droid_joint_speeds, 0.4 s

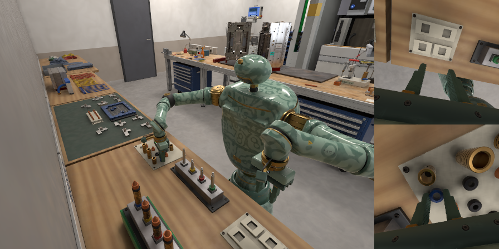R joints 89 49 -86 105 115 -105 98, 498 -236 17, 1 1 -100, -16 -99 -1, 25. L joints 126 69 -94 114 153 -130 94, 424 339 209, 0 -1 -100, 1 -100 1, 40. Torso joints 264. Base. Camera 865 565 700, -49 -73 -48, -82 57 -2

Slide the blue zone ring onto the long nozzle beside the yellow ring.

[0.34, -0.05, -0.03, 0.11, 0.39, -0.24, 0.27, 1.00, 0.00, 0.00, 0.00, 0.00, 0.00, 0.00, 0.00, 0.63, 0.000, 0.000, 0.000, 0.000]
